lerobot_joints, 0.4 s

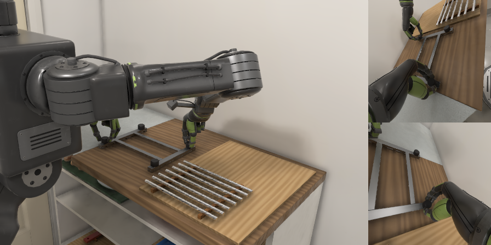R joints 95 31 -119 86 100 -27 -5, 547 -78 35, 0 0 -100, 57 82 0, 18, tips 15 31 124, 24 65 125, 6 64 125, -10 41 58, -21 41 52. L joints 92 61 -118 130 49 -38 40, 372 151 35, 0 0 -100, -68 73 1, 18, tips 16 -30 124, 24 -63 126, 6 -63 125, -10 -40 59, -21 -40 54. Torso joints 404. Base. Camera -285 -731 524, 72 59 -37, 65 -76 4
{"right_j1.pos": 95.0, "right_j2.pos": 31.4, "right_j3.pos": -119.1, "right_j4.pos": 86.3, "right_j5.pos": 99.9, "right_j6.pos": -26.9, "right_j7.pos": -5.2, "right_grip.pos": 19, "right_thumb_x.pos": 15.0, "right_thumb_y.pos": 31.3, "right_thumb_z.pos": 124.0, "right_index_x.pos": 24.2, "right_index_y.pos": 64.9, "right_index_z.pos": 125.1, "right_middle_x.pos": 6.1, "right_middle_y.pos": 64.2, "right_middle_z.pos": 124.8, "right_ring_x.pos": -9.6, "right_ring_y.pos": 40.5, "right_ring_z.pos": 57.8, "right_little_x.pos": -21.3, "right_little_y.pos": 40.6, "right_little_z.pos": 52.0, "left_j1.pos": 92.0, "left_j2.pos": 61.4, "left_j3.pos": -118.1, "left_j4.pos": 130.4, "left_j5.pos": 48.8, "left_j6.pos": -38.0, "left_j7.pos": 39.7, "left_grip.pos": 19, "left_thumb_x.pos": 15.7, "left_thumb_y.pos": -29.7, "left_thumb_z.pos": 124.0, "left_index_x.pos": 24.3, "left_index_y.pos": -62.9, "left_index_z.pos": 125.8, "left_middle_x.pos": 6.0, "left_middle_y.pos": -63.1, "left_middle_z.pos": 125.2, "left_ring_x.pos": -9.6, "left_ring_y.pos": -40.0, "left_ring_z.pos": 59.3, "left_little_x.pos": -21.2, "left_little_y.pos": -39.9, "left_little_z.pos": 53.7, "t1.pos": 404.2, "forward.pos": 0.0, "left.pos": 0.0, "turn_left.pos": 0.0}

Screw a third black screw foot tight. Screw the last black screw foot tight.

{"right_j1.pos": 98.9, "right_j2.pos": 29.6, "right_j3.pos": -124.6, "right_j4.pos": 92.4, "right_j5.pos": 70.6, "right_j6.pos": -27.1, "right_j7.pos": 40.2, "right_grip.pos": 4, "right_thumb_x.pos": 17.2, "right_thumb_y.pos": 43.5, "right_thumb_z.pos": 120.1, "right_index_x.pos": 22.2, "right_index_y.pos": 56.7, "right_index_z.pos": 123.2, "right_middle_x.pos": 6.2, "right_middle_y.pos": 59.2, "right_middle_z.pos": 122.9, "right_ring_x.pos": -10.5, "right_ring_y.pos": 41.7, "right_ring_z.pos": 56.6, "right_little_x.pos": -21.2, "right_little_y.pos": 41.2, "right_little_z.pos": 51.2, "left_j1.pos": 98.3, "left_j2.pos": 59.7, "left_j3.pos": -124.1, "left_j4.pos": 123.0, "left_j5.pos": 81.5, "left_j6.pos": -28.1, "left_j7.pos": -4.7, "left_grip.pos": 4, "left_thumb_x.pos": 14.7, "left_thumb_y.pos": -37.0, "left_thumb_z.pos": 122.0, "left_index_x.pos": 22.7, "left_index_y.pos": -56.5, "left_index_z.pos": 123.9, "left_middle_x.pos": 6.0, "left_middle_y.pos": -59.6, "left_middle_z.pos": 124.2, "left_ring_x.pos": -10.0, "left_ring_y.pos": -41.3, "left_ring_z.pos": 56.5, "left_little_x.pos": -21.2, "left_little_y.pos": -40.9, "left_little_z.pos": 51.7, "t1.pos": 404.6, "forward.pos": 0.1, "left.pos": 0.0, "turn_left.pos": 0.0}
